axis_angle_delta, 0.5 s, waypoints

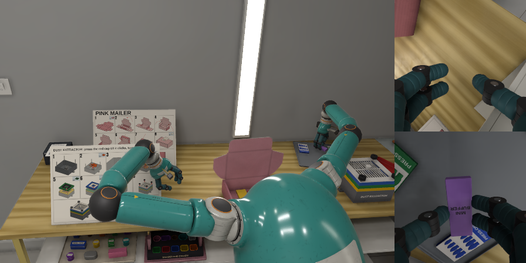R 450 -710 69, 0 0 -100, -20 98 0, 22, tips 0 -20 145, 12 19 146, -12 20 146. L 445 204 150, 4 -50 -87, -7 86 -50, 26, tips 0 22 145, 12 -21 146, -12 -21 146. Base. Camera -471 658 944, 75 -46 -48, -51 -86 3

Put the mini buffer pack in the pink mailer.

right position: -0.7 8.6 5.0; rotation: 0.08 -0.96 -0.26 0.4; gripper: 0.7; thumb: 0.0 0.6 -0.2; index: 0.0 -0.6 -0.2; middle: 0.0 -0.5 -0.1
left position: 0.0 0.0 0.1; rotation: 0.96 0.22 -0.15 0.5; thumb: 0.0 0.0 0.0; index: 0.0 0.1 -0.1; middle: 0.0 0.0 0.0
base: 0.0 0.0 0.0
